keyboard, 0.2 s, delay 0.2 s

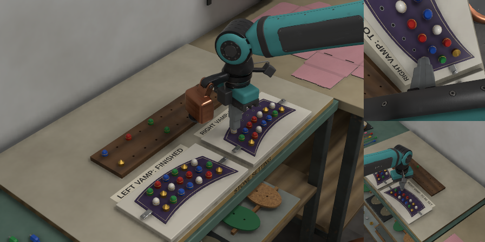R 109 788 1073, 0 100 0, 57 0 -82, 0. Camera 1648, -2 59 81, 100 3 0

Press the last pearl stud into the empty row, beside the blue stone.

> a7 r17 s2 z26
